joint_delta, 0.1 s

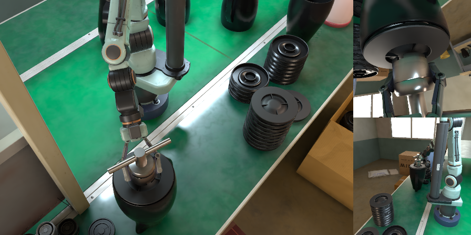R joints -52 6 -28 128 -17 3 -13, 340 231 268, 50 50 -71, -72 70 -1, 56. Camera 593 450 915, -52 -28 -81, -48 87 1

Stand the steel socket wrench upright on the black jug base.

R502508500507496486497490
